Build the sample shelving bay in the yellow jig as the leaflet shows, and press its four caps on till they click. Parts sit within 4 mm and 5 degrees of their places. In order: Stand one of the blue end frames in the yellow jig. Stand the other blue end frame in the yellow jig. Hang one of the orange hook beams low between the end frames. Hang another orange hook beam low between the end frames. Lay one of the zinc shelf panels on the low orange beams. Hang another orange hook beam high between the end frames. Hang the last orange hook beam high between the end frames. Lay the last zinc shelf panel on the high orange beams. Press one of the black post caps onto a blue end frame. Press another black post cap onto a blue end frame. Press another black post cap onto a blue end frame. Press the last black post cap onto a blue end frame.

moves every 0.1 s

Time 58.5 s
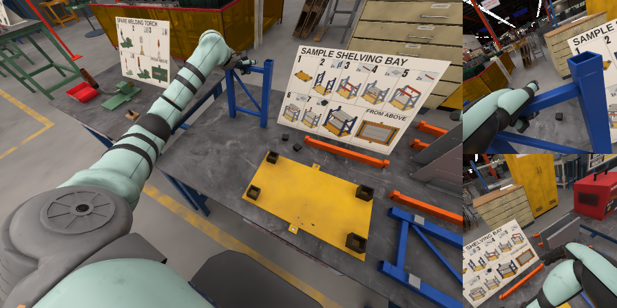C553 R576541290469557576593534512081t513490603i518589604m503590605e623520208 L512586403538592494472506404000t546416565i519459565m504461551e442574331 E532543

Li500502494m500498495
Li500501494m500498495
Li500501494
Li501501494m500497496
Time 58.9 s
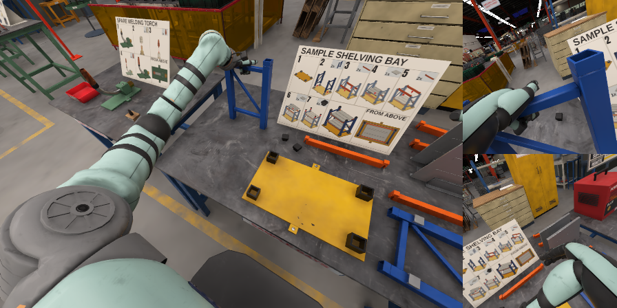C553 R576541290469557576593534512081t513490603i518589604m503590605e623520208 L512586403538592494472506404000t546416565i518461562m504462547e442574331 E532543

Li501501494
Li500501494
Li500501494
Lt502501501i500501494
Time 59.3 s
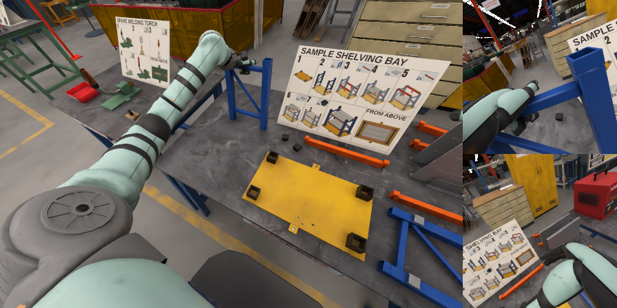C553 R576541290469557576593534512081t513490603i518589604m503590605e623520208 L512586403538592495472506404000t546416565i518462561m504462546e442574331 E532543

Lt505501501i500501494
L500490498501500500500t507502502i500500493
L500485499503501499500t506502501
L500479500506501498500t503502501i501500493
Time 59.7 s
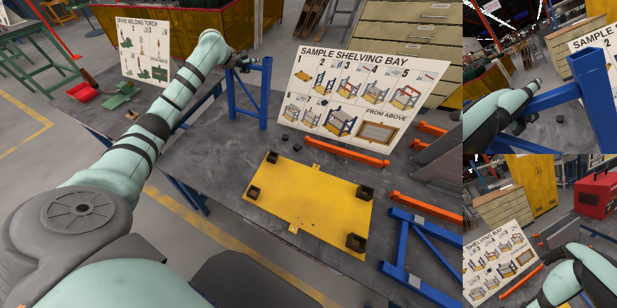C553 R576541290469557576593534512081t513490603i518589604m503590605e623520208 L512584403539592497471508405000t553419567i518463560m504462545e442574331 E532543

L500473502509500497500
L501472503510500497500i501500493
L501476502509500497500
L501482501507500497500i500500493
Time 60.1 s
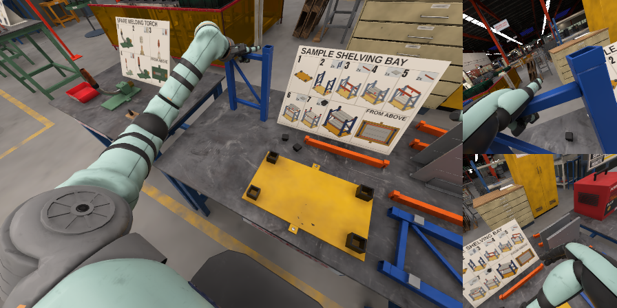C553 R576541290469557576593534512081t513490603i518589604m503590605e623520208 L513575406544590509472523407000t554419567i518464559m504463545e440573331 E532543

L500487499504500498500
L500491498502500499500
hold
Li501500493
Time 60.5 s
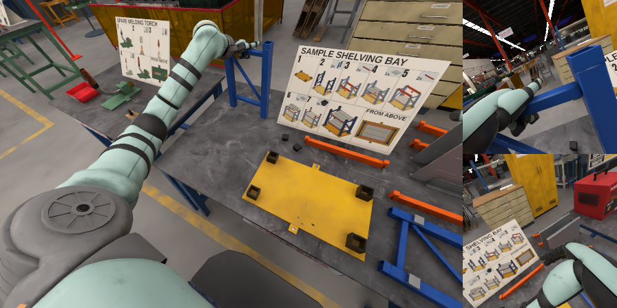C553 R576541290469557576593534512081t513490603i518589604m503590605e623520208 L513573406546588513473528408000t554419567i518465559m504463544e440573330 E532543

hold
hold
hold
hold
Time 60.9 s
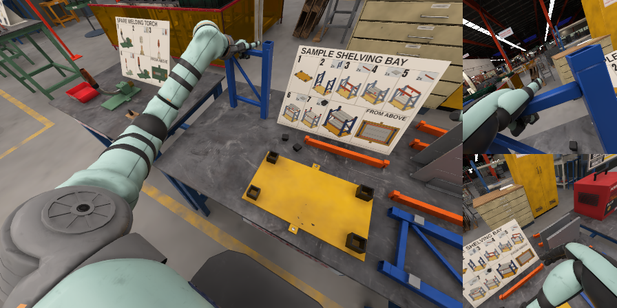C553 R576541290469557576593534512081t513490603i518589604m503590605e623520208 L513573406546588513473528408000t554419567i518465559m504463544e440573330 E532543

hold
hold
L500493496499502501500
L500492495499504501500
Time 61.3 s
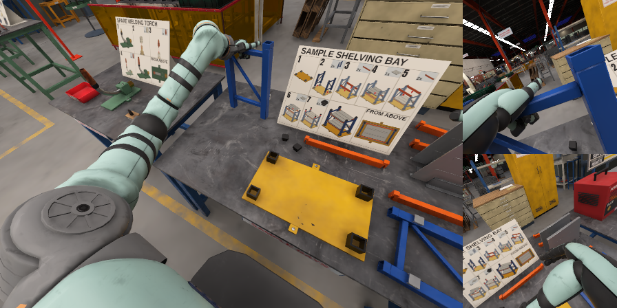C553 R576541290469557576593534512081t513490603i518589604m503590605e623520208 L513573406546588512471527408000t554419567i518465559m504463544e440573331 E532543

L500491492500507501500
L501491487500510500500
L503492481500513500500
L504492477500515500500
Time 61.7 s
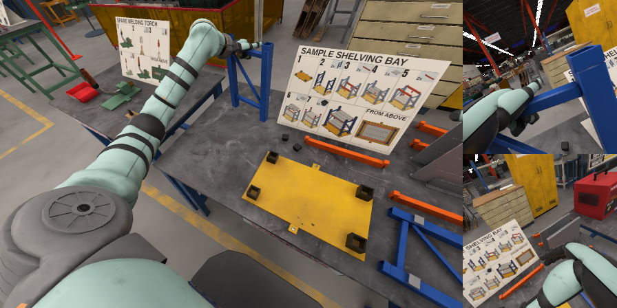C553 R576541290469557576593534512081t513490603i518589604m503590605e623520208 L514572401547588506458528413000t554420567i518465559m504463544e438573330 E532543

L504492474499515501500
L504492471499515501500
L505493469499515500500
L505493468499516500500
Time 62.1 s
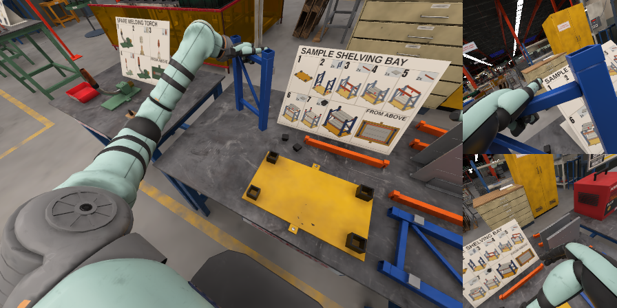C553 R576541290469557576593534512081t513490603i518589604m503590605e623520208 L517571389547588495440528425000t554420567i518465559m504463544e435574329 E532543

L504492467500516500500
L504492466500516500500e499506497
L504492465499515500500e501505498
L504492464499515501500e499502499
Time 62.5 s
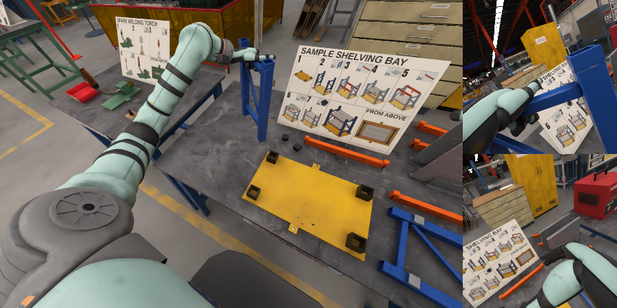C553 R576541290469557576593534512081t513490603i518589604m503590605e623520208 L518570375545588485425529441000t554420567i518465559m504463544e433577328 E532543

L504491463499516501500e498500499
L504492463499516500500e499500499
L503492464499516500500e499500499
L503492463500516501500e500499500
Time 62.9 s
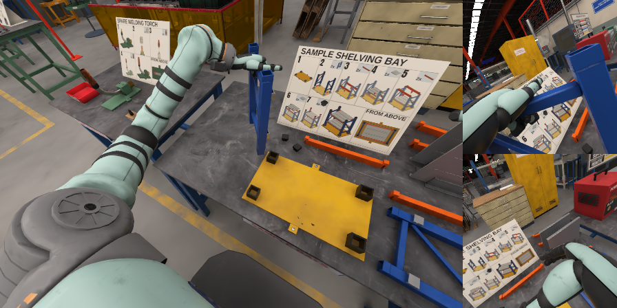C553 R576541290469557576593534512081t513490603i518589604m503590605e623520208 L520568359541588476413530460000t554420567i518465558m504463544e432578327 E532543

L503492463500516501500e501499501
L503492464499516500500e502500501
L502493464499516500500e503500501
L502493464499516500500e504500501
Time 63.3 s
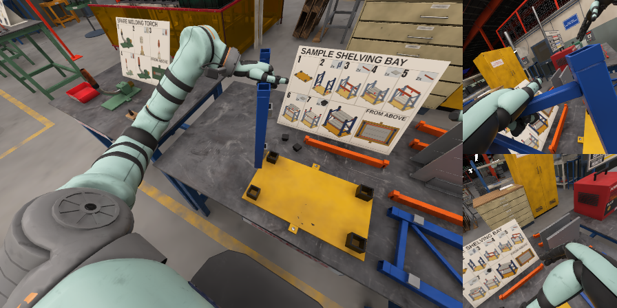C553 R576541290469557576593534512081t513490603i518589604m503590605e623520208 L521567345536588468407530479000t554420567i518465558m504463544e432579327 E532543

L502495465499515501500e505501501
L501497467500515501500e505501501
L501500471500515500500e505502501
L501502475499514500500
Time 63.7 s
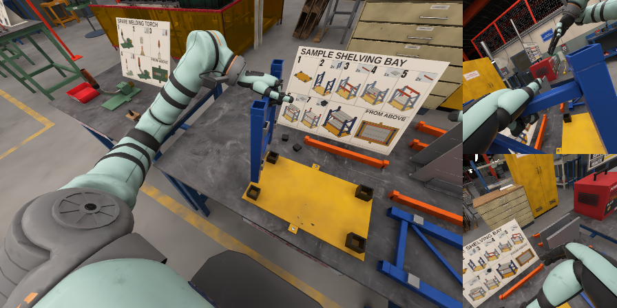C553 R576542290469557576593534512081t513490603i518589604m503590605e623520208 L521567331528588461405531500000t554420567i518465558m504463544e433580327 E532543

L500505482499511500500
L500506488500509500500
L500505493500506501500
L500503496500504501500
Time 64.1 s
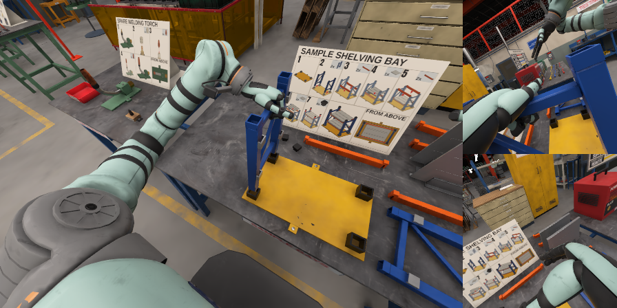C553 R576541290469557576593534512081t513490603i518589604m503590605e623520208 L522572324522587456406532515000t554420567i518465558m504463544e435582326 E532543

L499500498
L499497499
hold
L499495499501500501500
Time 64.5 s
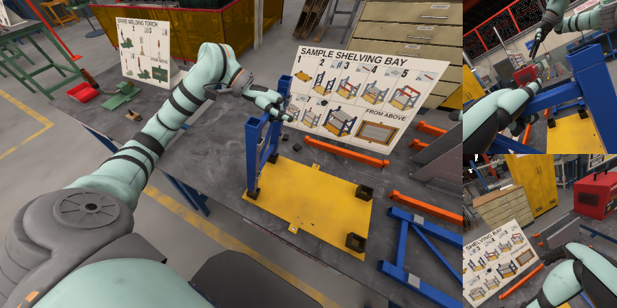C553 R576541290469557576593534512081t513490603i518589604m503590605e623520208 L521573323521587456407532517000t554420567i518465558m504463544e435583326 E532543

hold
L500497499
L500500499502500500500
L499501499
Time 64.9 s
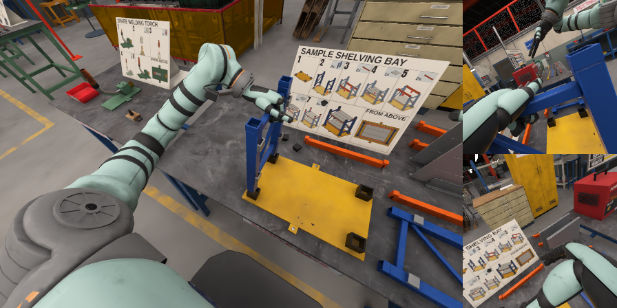C553 R576541290469557576593534512081t513490603i518589604m503590605e623520208 L522574324521588457407531517000t554420567i518465558m504463544e435583325 E532543

L499500499
L499500500
L499500500
L499500500
